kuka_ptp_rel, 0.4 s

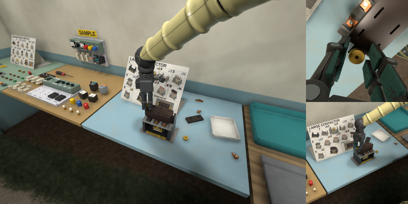R joints 142 -8 45 96 -27 -54 131, 638 209 162, 0 0 -100, -96 -28 0, 34. Torso joints 566. Base. Camera 133 25 579, 76 23 -60, 29 -96 0

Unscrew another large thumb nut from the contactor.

PTP_REL {A1 -4.11, A2 3.88, A3 4.96, A4 0.30, A5 -8.73, A6 -2.70, A7 -21.06}
GRIP(16.3)
SET_torso({t1 1.3})
